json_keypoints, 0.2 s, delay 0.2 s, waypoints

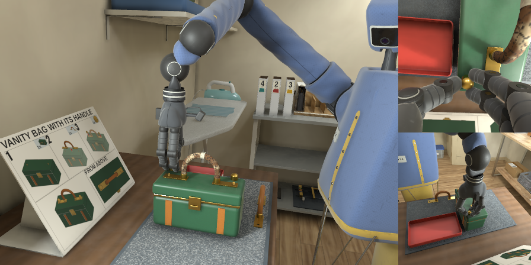R 661 195 161, 0 1 -100, 11 99 1, 7, tips 0 -15 176, 15 15 178, -15 12 177. Camera 497 1051 496, 10 -96 -27, -99 -12 5
{"arm": {"points": [661.1, 194.7, 280.7, 659.3, 182.2, 160.6, 662.2, 208.5, 160.7], "thumb": [0.0, -15.2, 176.3], "index": [15.2, 15.2, 178.2], "middle": [-15.2, 12.3, 177.1]}}

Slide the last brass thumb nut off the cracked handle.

{"arm": {"points": [661.5, 194.5, 276.7, 659.3, 178.9, 156.6, 662.6, 211.0, 156.7], "thumb": [0.0, -18.8, 176.5], "index": [15.2, 18.9, 177.8], "middle": [-15.2, 15.7, 177.0]}}
